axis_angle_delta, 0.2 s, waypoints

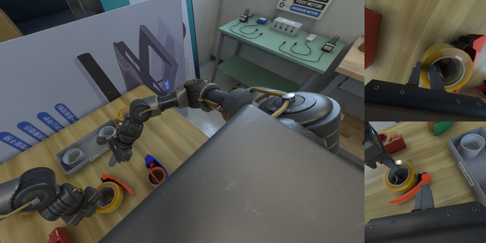R 472 24 129, 8 66 -74, 99 -12 0, 0. L 380 165 77, 0 -1 -100, 25 -97 1, 21. Base. Camera 103 -50 757, 42 -39 -82, -69 -73 0

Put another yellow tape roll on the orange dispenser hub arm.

right rotation: -0.08 0.13 -0.99 0.7; gripper: 0.0
left position: 0.0 0.0 -0.4; rotation: -0.48 -0.73 0.49 0.1; gripper: 3.3
base: 0.0 0.0 0.0
